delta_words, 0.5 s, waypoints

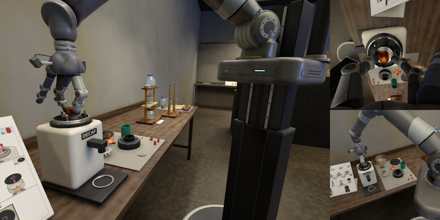R -314 118 554, 0 100 0, -89 0 46, 33, tips 0 -29 176, 30 125 157, 0 27 178, -30 125 157. Base. Camera 388, 1 21 98, 100 -3 0

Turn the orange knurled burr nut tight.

R near 2 ccw 63 close 1t500500500i500500500m500500500r500500500 B500500499
